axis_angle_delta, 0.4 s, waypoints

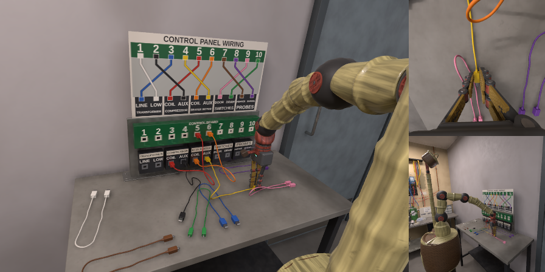R 629 -126 28, 0 -3 -100, 100 5 0, 14. Base. Camera -116 371 612, 87 -28 -40, -27 -96 8

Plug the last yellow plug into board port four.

position: 1.0 0.1 1.7; rotation: 0.07 -0.88 -0.47 3.2; gripper: 0.0
base: 0.0 0.0 0.0
